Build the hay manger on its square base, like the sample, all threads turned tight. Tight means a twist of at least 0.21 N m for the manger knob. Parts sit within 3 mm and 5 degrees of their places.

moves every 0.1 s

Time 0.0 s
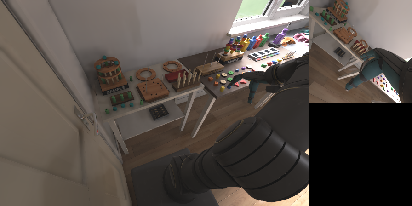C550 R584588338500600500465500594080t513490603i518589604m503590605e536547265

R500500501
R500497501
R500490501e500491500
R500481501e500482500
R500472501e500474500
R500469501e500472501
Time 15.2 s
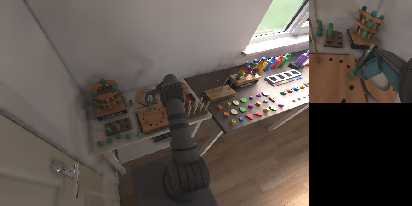C550 R491666389486593466406499534015t513525604i520553605m505553605e516585331

hold
Rt501508498i499495499m500497499
Rt500503500i500498500m500499500
Rt500499500i500501500m500501500
Rt500499500
R500500500t500498500i500502500m500502500
Rt500498500i500502500m500503500
Rt500495500i500506500m500506500
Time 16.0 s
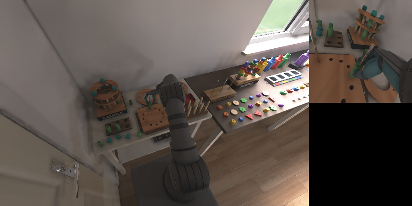C550 R491666389486593466406499534021t512522605i520556606m505556605e516585331

Rt500494500i500507500m500506500
Rm500505500
hold
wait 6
R500498500
R500490500
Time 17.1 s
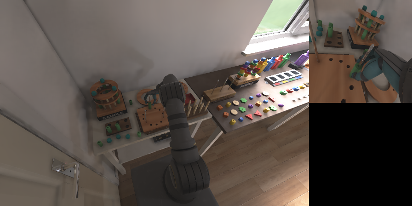C550 R491666389486593466406499534032t512517605i520562606m505562605e516585331

R499480499t500498500i500501499m501501500
R492468493
R482461484i500501500m500501500
R467470473e482466475
R455485464
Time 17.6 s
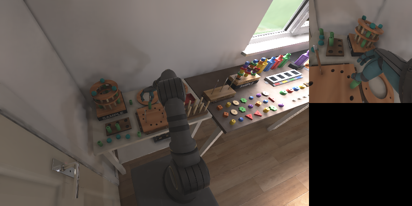C550 R486655385486593466406498534035t512515604i520563605m505563605e514576326

R448500458
R445507455
R445510455499500499500
R444511454
R444511455
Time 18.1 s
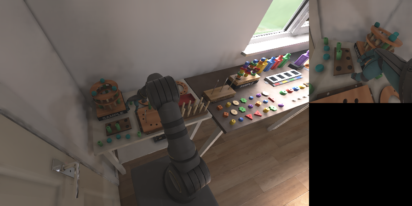C550 R462657365487593465406500534035t512515604i520563606m505563605e506567316

R446511455
R449510458e482495483
R455510463
R467512473
R480514483
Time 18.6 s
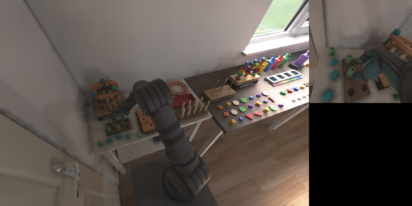C550 R445661351487593465406500534035t512515604i520563606m505563605e499565309

R491512492
hold
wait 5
R501499501
hold
hold
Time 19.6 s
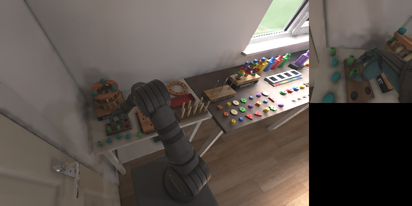C550 R442664349487593465406500534035t512515604i520563606m505563605e498566310

R501507501t501502500i500499500
R501514501499499500500t501506499i500497499m500498499
R501520501t500503500i500497500m500498500
R500520501t500502500m500499500
R500515501t500505499i500497500m500497500
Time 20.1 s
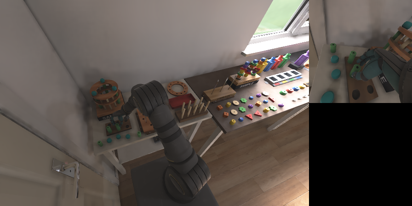C550 R442669349487593464406500533029t513519604i520561605m505562605e497569313

R500508500t501500500i500499500m501500500
Rt500498500m500499500
Rt500500501i500497500m500498501
R501500500t500503500i500495500m500496500
Rt500504500i500495500m500495500
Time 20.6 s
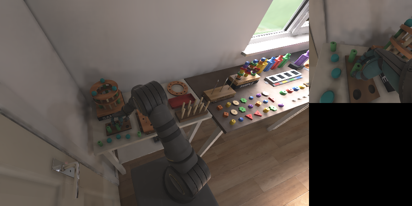C550 R442672349487593464406500533024t513521604i520557605m505559605e497570314

Rt500504500i500495500m500495500
Rt500504500i500495500m500495500
Ri500494500m500495500
Rt500499500i500500499m500495500
Rm500495500
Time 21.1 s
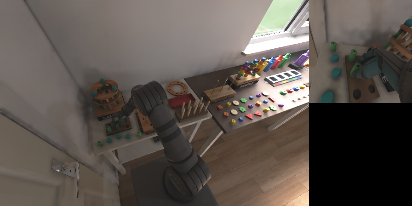C550 R442672349487593464406500533017t513522605i520552605m505551606e497570314

Rt500505499i499496499m500499499
Rt500511497i499493499m500499498
Rt500509498i499495500m500500499
Rt501509498i499495499m500498499
Ri499494498m500497499
